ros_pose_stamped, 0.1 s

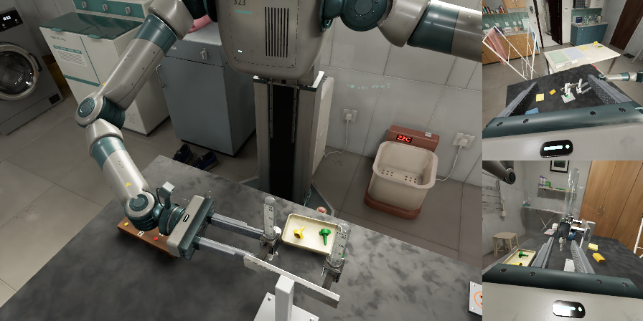R 594 166 952, -8 99 -7, 100 8 0, 44. L 391 451 1380, 80 -41 -43, -40 -91 13, 128. Camera 895 314 1505, -64 -35 -68, -41 91 -7
right_pose: {position: {x: 0.5937, y: 0.1658, z: 0.9519}, orientation: {x: -0.496, y: -0.537, z: -0.465, w: 0.500}}
right_gripper: {position: 0.0442}
left_pose: {position: {x: 0.3909, y: 0.4508, z: 1.3804}, orientation: {x: 0.833, y: -0.140, z: 0.510, w: 0.161}}
left_gripper: {position: 0.1280}

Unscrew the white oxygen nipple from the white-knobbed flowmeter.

right_pose: {position: {x: 0.5926, y: 0.1854, z: 0.9489}, orientation: {x: -0.499, y: -0.536, z: -0.461, w: 0.501}}
left_pose: {position: {x: 0.3909, y: 0.4506, z: 1.3804}, orientation: {x: 0.833, y: -0.140, z: 0.511, w: 0.161}}
